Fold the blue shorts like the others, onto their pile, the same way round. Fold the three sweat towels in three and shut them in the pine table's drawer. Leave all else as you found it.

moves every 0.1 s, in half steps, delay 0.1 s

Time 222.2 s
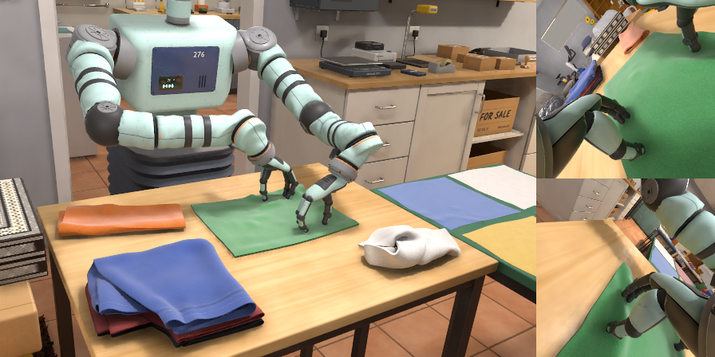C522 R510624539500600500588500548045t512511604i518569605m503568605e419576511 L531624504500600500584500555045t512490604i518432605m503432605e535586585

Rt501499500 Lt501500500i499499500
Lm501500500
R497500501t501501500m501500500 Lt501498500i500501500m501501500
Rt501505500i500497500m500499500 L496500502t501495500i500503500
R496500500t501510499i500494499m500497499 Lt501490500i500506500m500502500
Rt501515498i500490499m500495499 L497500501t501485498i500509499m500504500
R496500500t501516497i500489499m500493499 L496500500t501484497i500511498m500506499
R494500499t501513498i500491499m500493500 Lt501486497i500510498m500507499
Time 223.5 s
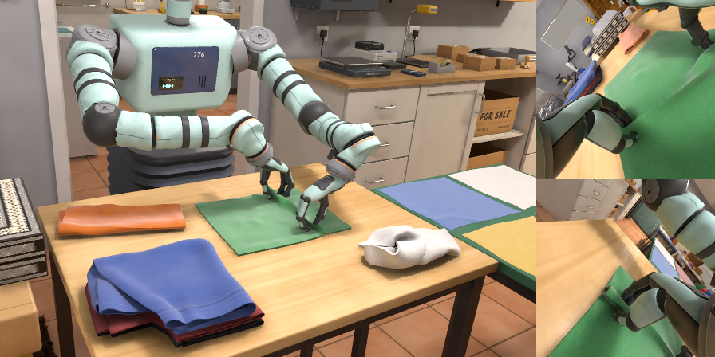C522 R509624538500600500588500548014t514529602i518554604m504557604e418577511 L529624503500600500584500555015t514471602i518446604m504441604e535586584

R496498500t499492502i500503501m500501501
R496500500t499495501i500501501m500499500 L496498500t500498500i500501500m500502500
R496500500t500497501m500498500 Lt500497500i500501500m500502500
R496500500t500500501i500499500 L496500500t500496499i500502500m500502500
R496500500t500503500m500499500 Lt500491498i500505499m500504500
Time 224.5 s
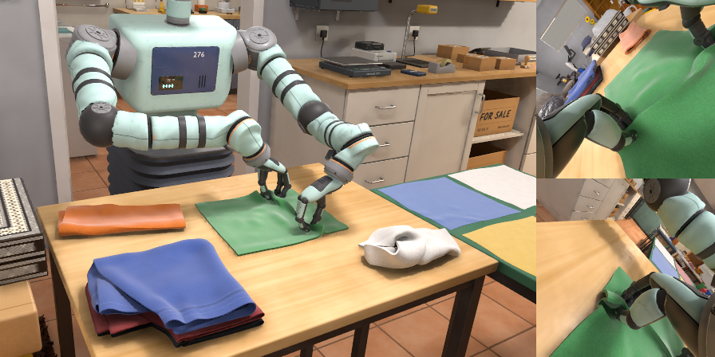C522 R507624537500600500588500548005t513534602i518550603m504553603e417577510 L528624502500600500584500555007t514469603i518451604m504448604e534586583

R496498500 L494498499i499506498m500503499
R496498500t502507498i499494499m500498500 Lm500503499
R494498499m500497500 L495500501
Rt502508497i500493498 L495498501t501490497
R496498500t502509497m500496499 L496498500
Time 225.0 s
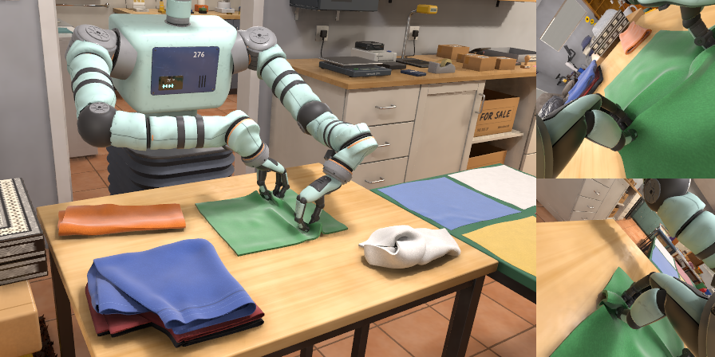C522 R507624537500600500588500548004t512534602i517550604m503552604e416577510 L527624502500600500584500555005t514468602i517452603m504449604e534586583

Ri500493498 L496498500m500503500
Li500506498
Ri500492498 Lt500490496i500507498m500503499
Rt502510497 Lt500489496m500503499
Ri500492497m500496499
hold
Rt502511496i499492497 Li500507498m500503499
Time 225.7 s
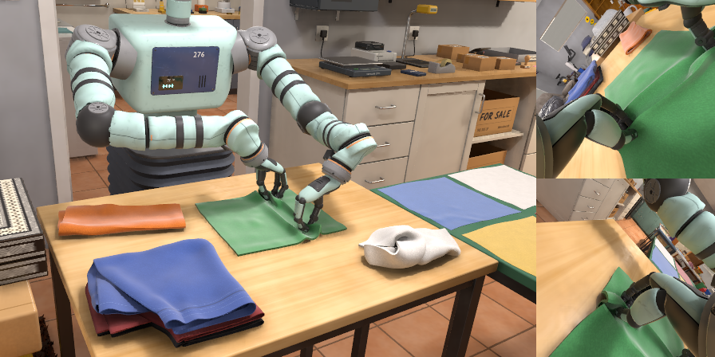C522 R506624537500600500588500548003t512534603i518549605m503551604e415577509 L527624501500600500584500555003t514468603i517452604m503451604e533586583

R497498501m500496499 L496498502
R497492501499500502500 L496492502498500503500
R498484499497500505500i500491497 L497484501497500505500t500488495
R497476501496500507500m500496498 L497476501497500505500m500503499
R496470500496500507500 L496470502496500507500
R494470499496500507500 L495468501495500509500i499507497
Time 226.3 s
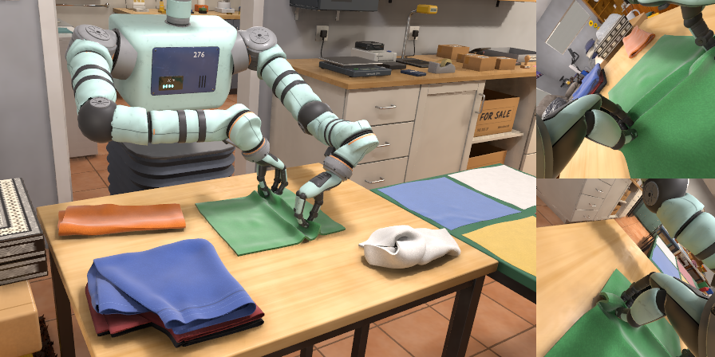C522 R506621536496600498588504548003t512534603i518549605m503550604e417574509 L526621501497600498584504555003t514467603i518453604m503451604e534586583

R494470499495500509500 L493470500494500506500
R492472498495500509500 L491472499493502508500
R492472498497500510500 L492474498495500509500
R490472497496500511500 L490472497494500510500
R487474495494500510500 L489472496493500512500
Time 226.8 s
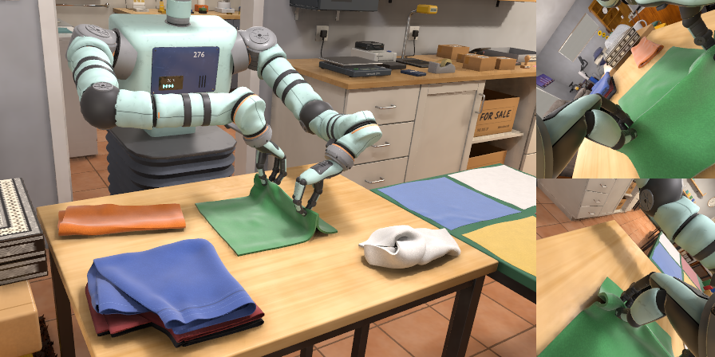C522 R504614535488599494587513548003t512534603i518549605m503550604e419566507 L525614500489599492583513554002t514467603i517453604m503451604e535585584

R484474495494500510500 L484474495493500512500t501489496
R484474495493500512500 L482474494494500510500
R483478493493500512500 L482478494494500510500
R482482492493500512500 L482482492491500511500
R480484491493500512500 L480486491491500511500
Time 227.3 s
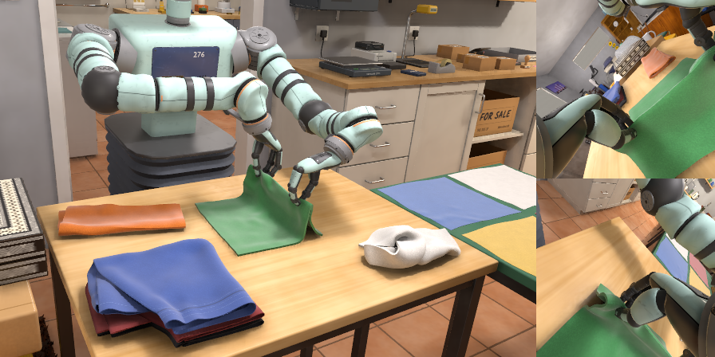C522 R500608533478597488585526546003t512534603i518549605m503550604e420557506 L520608498479597486581526553002t514466603i517452604m503451604e534585583

R480486491493500512500 L479486492493500512500
R478488490495500513500m501496499 L479488492493500512500
R478490490495500513500 L478490490491500511500
R478492490493500512500 L478490490491500511500
R480494491494500510500t502512495 L479492492494500510500
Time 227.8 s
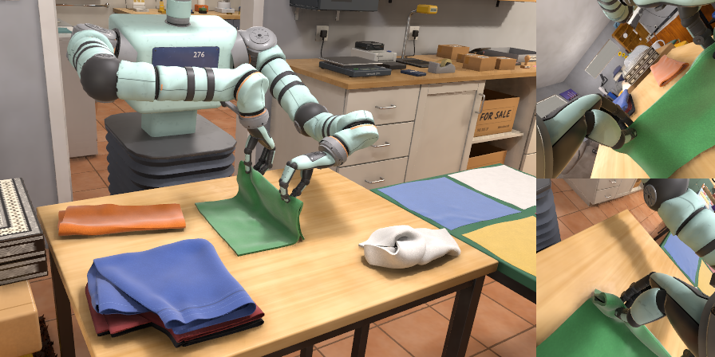C522 R494605529467593482581538545002t512534603i518548604m504549604e420551506 L515605494468592479578538550002t514466603i517452604m503451604e532587582

R485494494495500509500 L482496494495500509500
R489496496496500507500 L489496496
L494496499
R497496501t502513495 L496496502497500501500
hold
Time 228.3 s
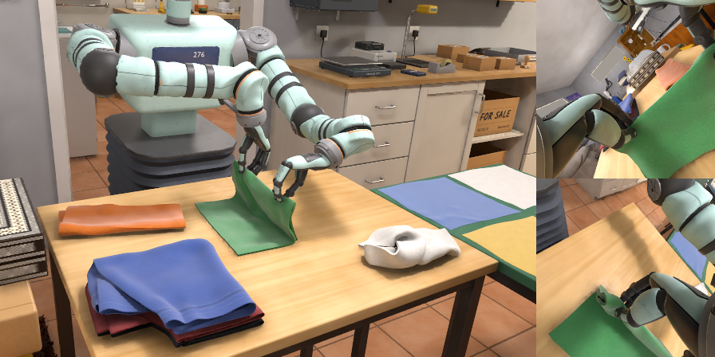C522 R491605528461590479579544543002t512533603i518548604m504549604e420549506 L512605492463590476576544549002t514466603i517452604m503451604e529587581

Ri499492497 L498496503500500500500
hold
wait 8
R502502504499500502500 L502502504499500502500
R506506506498500503500 L508506507498500503500
R511508509497500505500 L512508512497500505500
